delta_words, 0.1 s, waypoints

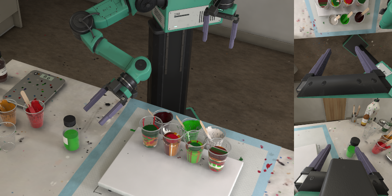R -156 1108 1247, -68 47 -56, -63 0 78, 80. L 253 884 1371, 0 100 0, -91 0 42, 80. Camera 1264, 1 64 77, 100 -2 0

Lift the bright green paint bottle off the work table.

R left 4 down 25 away 10 cw 4 open 1 L left 1
